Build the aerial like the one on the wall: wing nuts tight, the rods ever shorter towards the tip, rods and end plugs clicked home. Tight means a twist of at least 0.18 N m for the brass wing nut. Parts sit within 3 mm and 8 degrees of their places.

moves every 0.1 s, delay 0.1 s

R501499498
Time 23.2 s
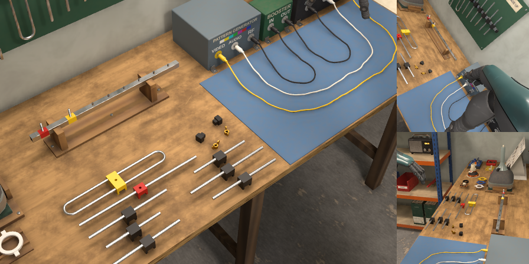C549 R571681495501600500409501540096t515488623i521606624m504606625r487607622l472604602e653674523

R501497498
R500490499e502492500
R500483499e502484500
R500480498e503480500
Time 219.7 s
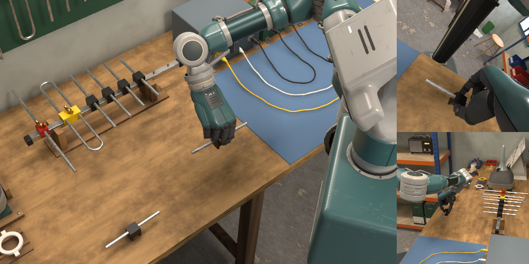C549 R511748466500600500552501414008t515530624i516562625m506544567r490541559l479540553e570680506

R487473518500521500500t502513496m500500497r500501498e511495499
R482483524500521500500
R479490527500521500500m500501498l500501499
R477496530500521500500r499501499
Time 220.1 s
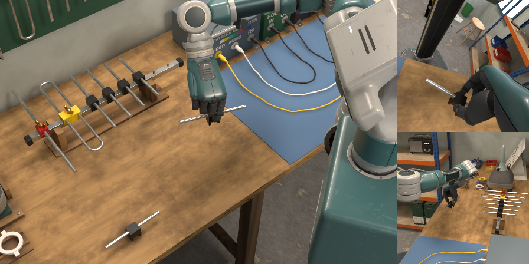C549 R506736473500600500525500403008t515530624i516562625m506544564r490542557l479540552e575678506

R477498532500520500500
R476499533500520500500
R476499533500520500500
R476500532501521500500
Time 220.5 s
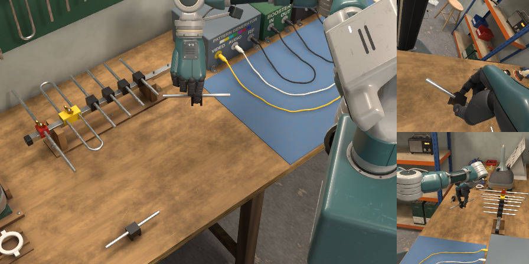C549 R497735487500600499497499400009t516530624i516562625m506545563r490542556l478541551e573678506

R477499532501521501500
R477499532501521501500
R477499533501520500500e485498499
R476499532500520500500e483497498
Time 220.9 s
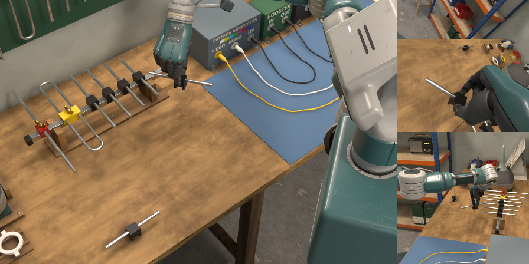C549 R487735501500600499468500405009t516530624i516562625m506545563r490542556l478541551e569679506

R476499532500521501500
R476499532501521501500
R477500532501520500500
R479507527501519500500
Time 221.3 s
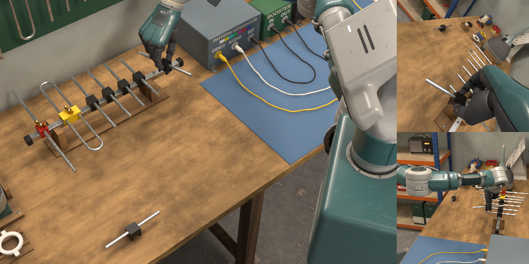C549 R477735515500600499442499419009t516530624i516562625m506545563r490542556l478541551e562678505

R484516521501518500500
R491521512501514501500
R497520505500509501500
R501512500
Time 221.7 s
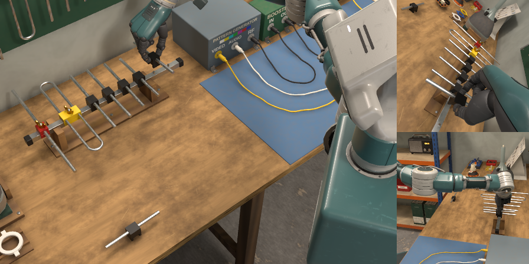C549 R470741524501600500424500435009t516530624i516562625m506545563r490542556l478541551e557680505

hold
R501499498501500500500
hold
hold
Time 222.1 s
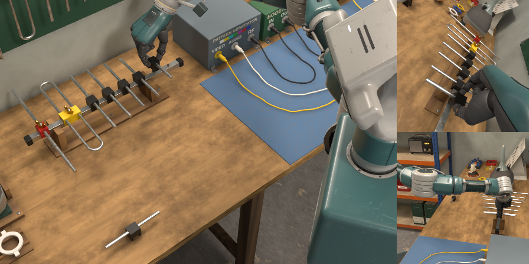C549 R470744525500600500422500438009t516530624i516562625m506545563r490542556l478541551e558681505

R500504498501501500500
R500509498
R500510498501501500500e498501499
R500508498
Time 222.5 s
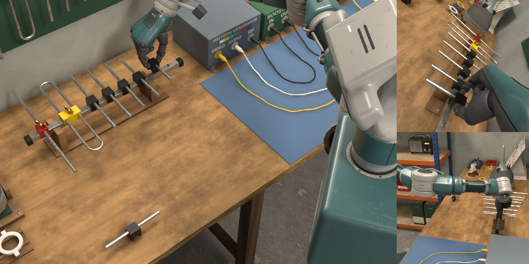C549 R470746524500600501421501439009t516530624i516562625m506545563r490542556l478541551e558682505

R500505498
R501506499
R501505499
R501505499
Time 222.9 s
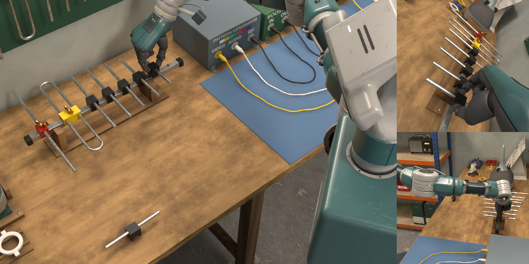C549 R470749524500600501421501439009t516530624i516562625m506545563r490542556l478541551e557682504

hold
hold
Rt501510498i501491498
R501500499t500503499i500497499
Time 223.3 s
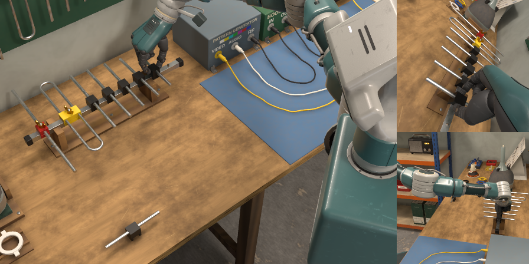C549 R470750524500600501421501439009t516530624i516562625m506545563r490542556l478541551e557683504

R501499498t500499500i500501500
Rt500499500i500501500
R501497499t500498500i500502500
R501495499t500498500i500502500
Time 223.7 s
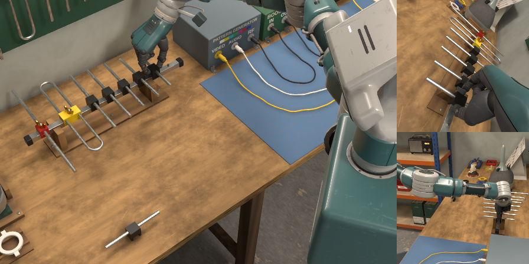C549 R470750524500600501421501439011t516528624i516563625m506545563r490542556l478541551e557683504

R502489500t500495500i500506500m500500502r500499501l500499501
R505486502499500500500i500506500m500499506r501497503l501498503
R511488508t499497500r500498506l501498505
R516495512t499498500i499503500m500500506
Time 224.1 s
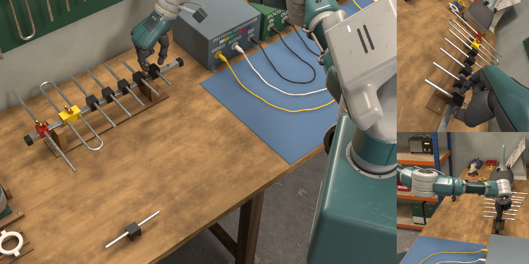C549 R470747525500600501421500439018t516524624i516568625m506544565r490541557l478540552e558682505

R513503510m500500506r500500503
R507509504r500500502l500500502
R502512500m500500502r500500502
R501517499m500500502r500500502l500500502
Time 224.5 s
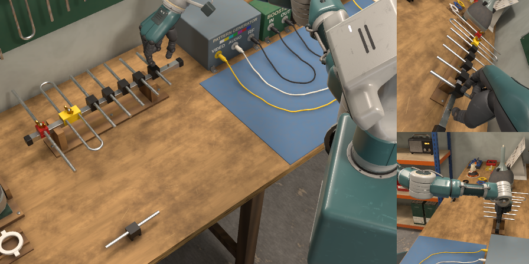C549 R475747529500600500421499439020t515522624i515571625m506543573r490540562l479539556e560682505

R502521500i500501501r500500502
R503524500r500500502l501500502
R504524501i500504502r500500502
Ri500505503
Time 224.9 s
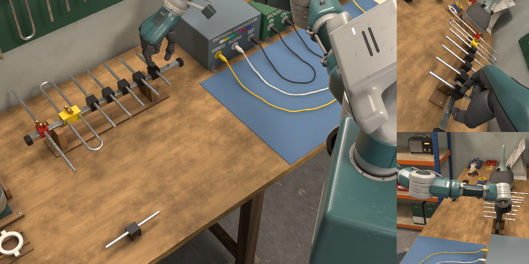C549 R474748528496600499421496439019t515522624i515568623m506543574r490540565l478539559e559684505

Ri500507503
hold
Ri499508503
R504521501t500499500i499510503
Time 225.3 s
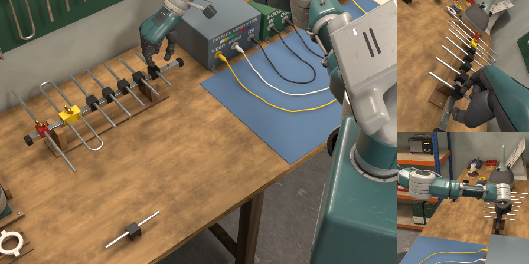C549 R474748528496600498421495440019t515522624i516568624m506543574r490540566l479539560e559684505

R503515501i499510504e498497499
R503507501i499511503
R502498500
R501489498i499509501
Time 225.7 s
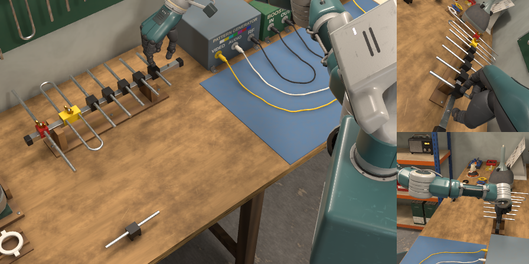C549 R475747529497600498421497439021t515521624i516571626m506543574r490540566l479539560e559683505

R499480497
R499476487501505499500i500498499
R500481471501511500500i500495499
R499490455500517500500i500494498
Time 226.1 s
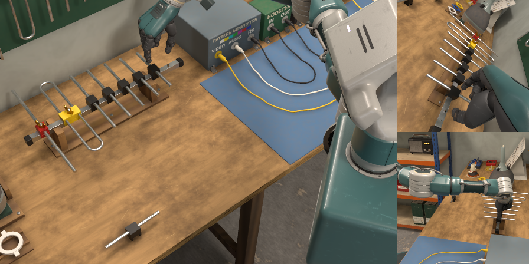C549 R474741528500600500419500441025t515521624i515579627m506543574r490540566l479539560e562680505

R497496446500519500500i500496499
R496499442500520500500
R495499440500520500500e515496499
R496500440499520501500i500499500e507494499
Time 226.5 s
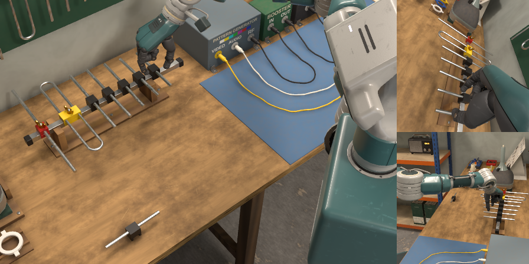C549 R473739509500600501407501463023t515521624i515573625m506543574r490540566l479539560e573678506

R496499440499520501500
R496500440499521500500
R496500440499521500500
R496500441500521500500
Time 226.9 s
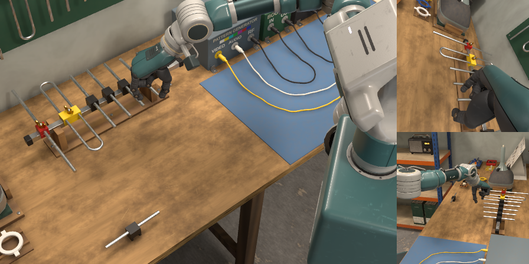C549 R471739485500600500401500490022t515521624i515572625m506543574r490540566l479539560e574676506

R496500441500520500500
R495500441499520500500
R495500441499521500500e445495489
R496499441500521500500e438493483
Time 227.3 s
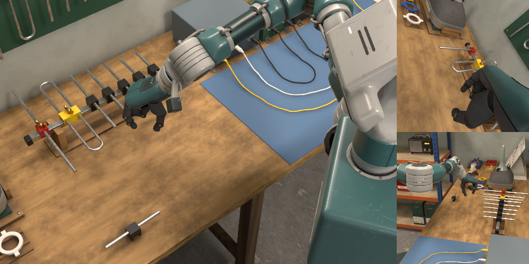C549 R469739461500600500402500517022t515521624i515572625m506543574r490540566l479539560e559675505

R496499441500521501500e433494475
R496500441500520500500e432497469
R496501441499520500500e431499459
R497505444499520500500
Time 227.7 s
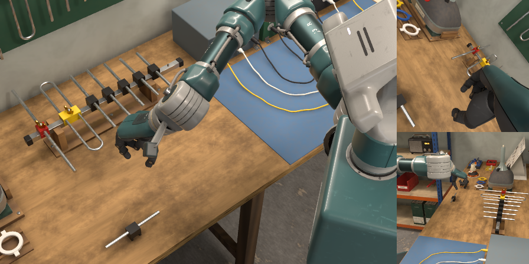C549 R467739438500600500411500545022t515521624i515572625m506543574r490540566l479539560e532672496

R497513450500521500500
R498525461500520500500
R499537473500518500500
R500539485500514500500e481525477
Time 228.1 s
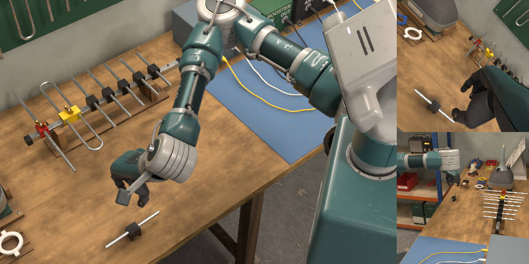C549 R465744418500600500427500568022t515521624i515572625m506543574r490540566l479539560e509677478

R501531493500510500500
R500518497500505500500
R501508499500502500500
hold
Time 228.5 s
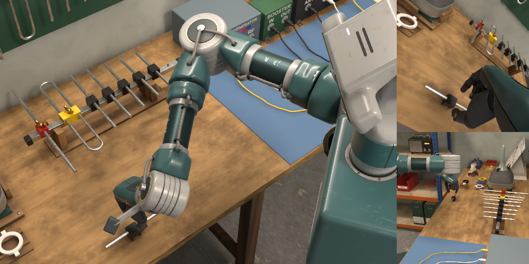C549 R465757414500600500438500578022t515521624i515572625m506543574r490540566l479539560e503685470

hold
hold
R499506501500499500500
R497512502500498500500
R498518502
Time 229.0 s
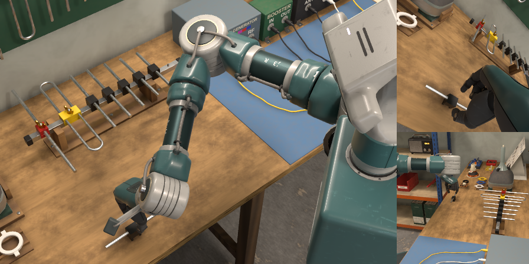C549 R464758415500600500438500578022t515521624i515572625m506543574r490540566l479539560e503686470

R499518501
R500516500
R500512499
R501507499
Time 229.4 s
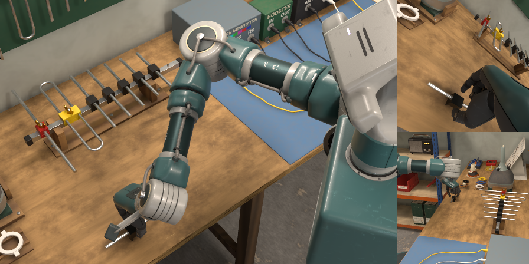C549 R464765416500600500437500577022t515521624i515572625m506543574r490540566l479539560e504690470

hold
hold
hold
R500500499t500504500i500495500
hold
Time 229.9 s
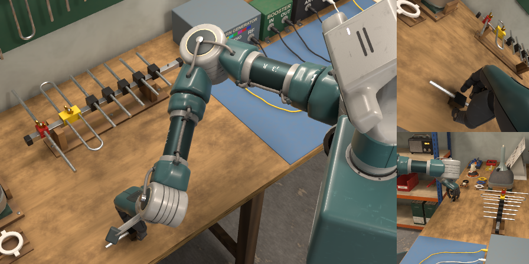C549 R464767416500600500437500577022t515521624i515572625m506543574r490540566l479539560e504691470

Ri500495500
Rt500503500i500494500
Rt500503500
Rt500503500i500494500
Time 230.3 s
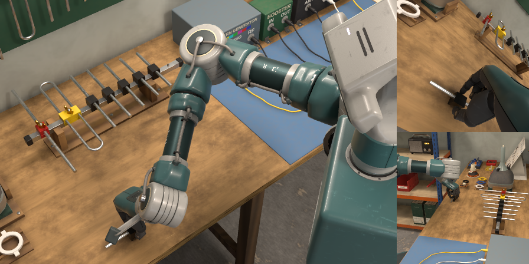C549 R464767416500600500437500577015t515525624i515567626m506543574r490540566l479539560e504691470

Rt500503500i501494500
Rt500504500i501494500
Rt500502500i501496499
Rt500508498i501492497m500500498r500501498l500500498
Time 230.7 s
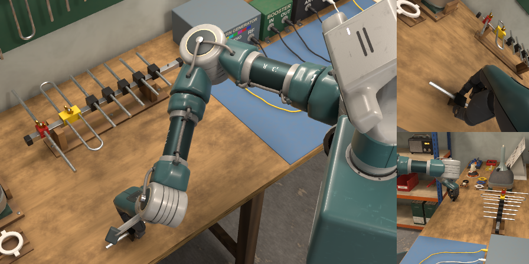C549 R464767416500600500437500577011t515527624i516561626m506543574r490540566l479539560e504691470

Rt501513496i502487495m500500497r500500497l500500497
Rt501515496i502487495l501500497
R501494499t501515496i502486495m500500497r500500497l501501497e499493500
R501484499m500500497r500500497
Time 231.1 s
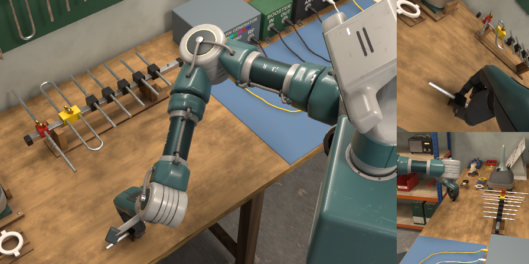C549 R464767416500600500437500577009t515528624i516560625m506544572r490540563l479539557e504691470

R501470499500499500500t502515496m500500497l500500498
R501457499500498500500m500500497r500500497l500500498
R501449504500494500500e509469515
R502447513500488500500m500500497r500501497l500501498e519465523
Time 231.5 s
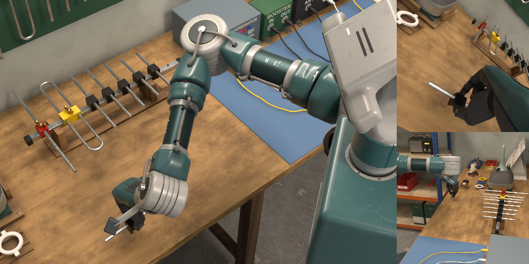C549 R464756416500600500436500577009t515528624i516560625m507544569r490540560l479539554e504685472

R504454525500484500500e532467535
R505465537500481500500m500500497l500501498e545477542
R506478546500480500500m500500497r500501498e556485545
R507490552501480500500
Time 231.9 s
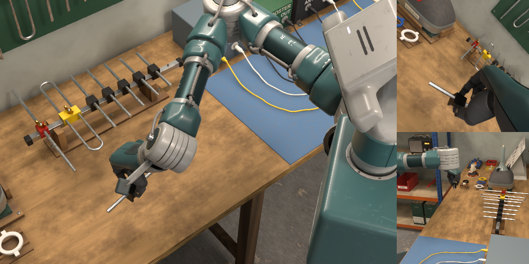C549 R465738425500600500422500562009t515528624i516560625m507544566r490541558l479541552e516672485

R507496555501480500500
R507498557500480500500m500501499r499502499l500501499
R507499557500480500500
R508499558501480500500e567506518
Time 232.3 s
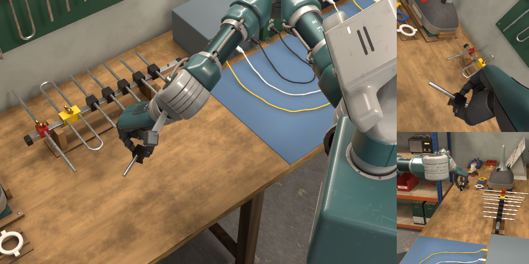C549 R468735447500600500407500538009t515528624i516560625m507544563r490542556l478541551e544672501

R508500557501480501500e561504511
R507499557500480501500
R507499557500480500500
R507499557501480500500
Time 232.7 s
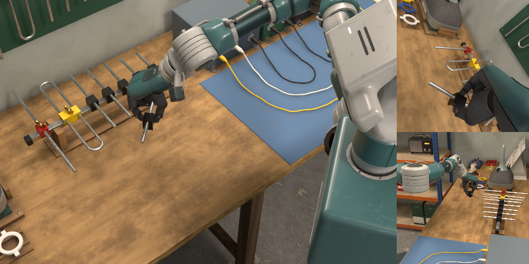C549 R471735470500600499401500511010t515528624i516560625m507545563r490543556l478542550e568675506

R508499557501480500500
R508500557501479500500
R507499557501479501500
R507499556501479501500
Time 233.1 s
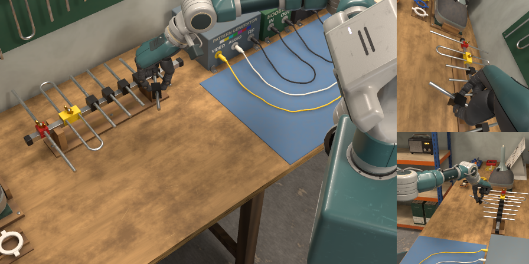C549 R474735494501600499401500483010t515528624i516560625m507545563r490543556l478542550e578677506

R508499555501480500500
R508499555501479499500e477497500
R507504551501480500500
R506513545501482500500
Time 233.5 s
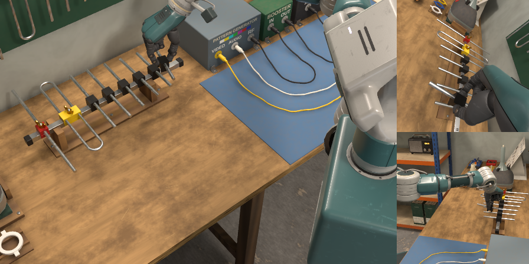C549 R477735518500600500410500457010t515528624i516560625m507545563r490543556l478542550e574678506

R505521531501486500500
R502521515501491500500
R501516503
R501507499501498500500
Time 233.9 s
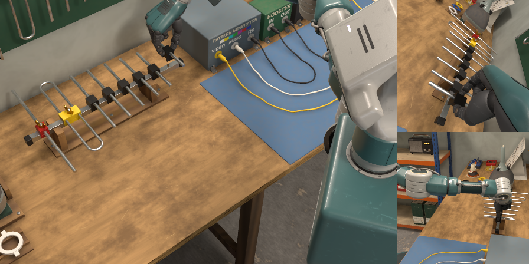C549 R479742532500600500420500439010t515528624i516560625m507545563r490543556l478542550e563680505

hold
hold
hold
R500504498500501500500
